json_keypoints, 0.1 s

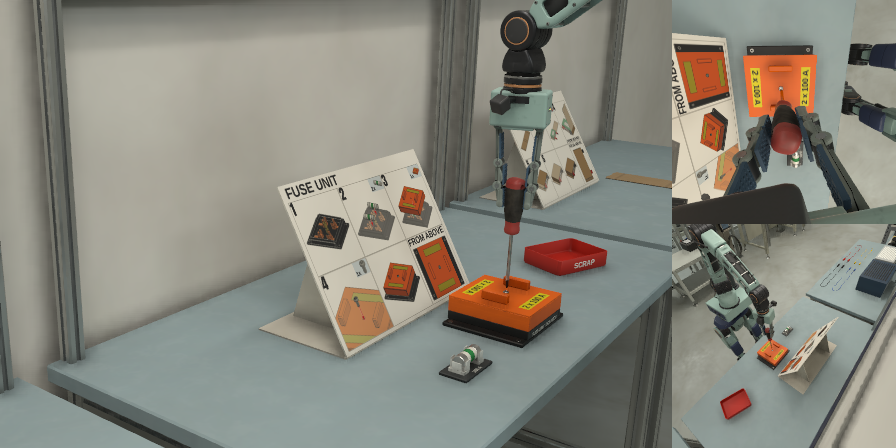R 451 -66 239, -2 1 -100, -97 -25 2, 32. Base. Camera -148 1289 610, 56 -78 -29, -81 -59 2
{"arm": {"points": [453.5, -67.5, 359.0, 476.6, -59.7, 238.6, 425.9, -72.8, 239.4]}, "base": [0.0, 0.0, 0.000]}

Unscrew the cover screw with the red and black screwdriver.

{"arm": {"points": [452.4, -69.7, 357.0, 461.6, -69.4, 236.9, 442.1, -64.7, 237.1]}, "base": [0.1, 0.1, 0.000]}
